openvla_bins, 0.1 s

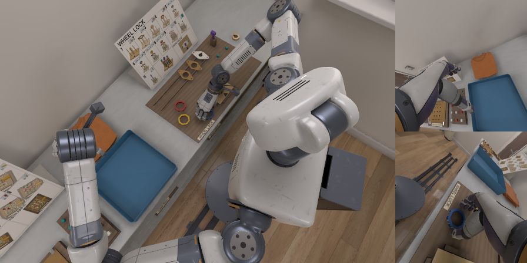R 55 -98 1100, 3 33 94, -60 76 -24, 68, tips 15 5 124, 21 89 125, 4 88 126, -13 89 122, -27 87 110. L -349 48 672, 3 33 94, 94 32 -15, 96, tips 15 12 123, 21 -106 124, 4 -106 125, -13 -107 122, -28 -104 102. Base. Camera 1880, -3 -33 -94

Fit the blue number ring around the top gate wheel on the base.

128 129 130 128 128 128 182 128 128 128 128 128 128 128 128 128 128 128 128 128 128 128 128 128 128 128 128 128 255 128 128 128 128 128 128 128 128 128 128 128 128 128 128 128 128 128 128
